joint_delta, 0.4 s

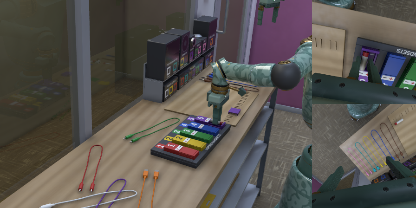R joints 140 38 -104 99 -99 117 -151, 479 -185 1109, 0 0 -100, 19 98 0, 110. L joints 100 99 -103 120 111 -93 59, 342 478 841, -1 0 -100, -17 98 0, 19. Torso joints 244. Base. Camera -379 1810 1555, 56 -73 -40, -78 -62 4

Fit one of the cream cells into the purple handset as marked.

L502515521495524474489500 B500500500
